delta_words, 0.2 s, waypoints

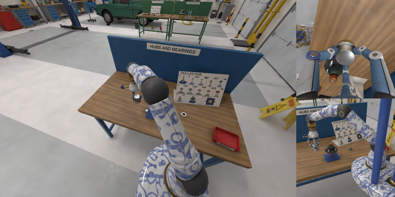R -91 575 531, 0 100 -1, 35 1 94, 41, tips 0 -29 145, 24 14 145, -25 15 145. Base. Camera 759, 0 75 67, 100 0 0

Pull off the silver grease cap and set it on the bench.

R left 20 down 50 ccw 1 tipleft 1 close 15t500538477i458475465m542472463 B500500500
